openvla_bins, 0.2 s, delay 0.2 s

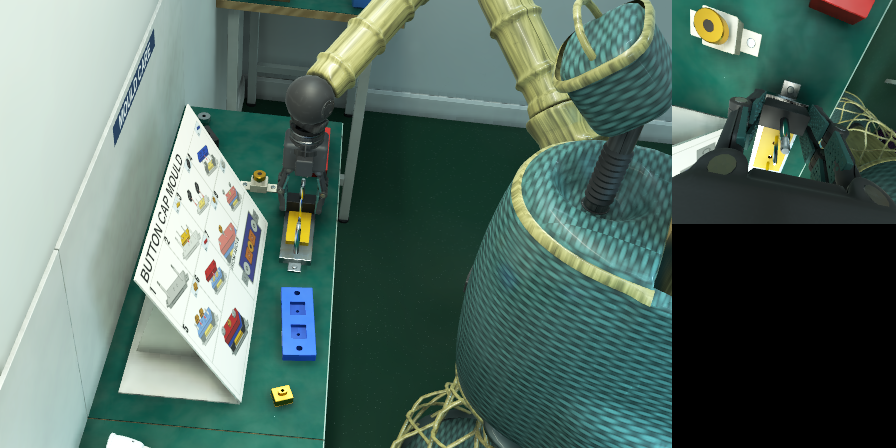R -67 -51 1616, -9 73 68, 99 9 4, 56. Camera 1099, 10 -73 -67

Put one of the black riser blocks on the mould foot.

128 127 127 128 128 128 152
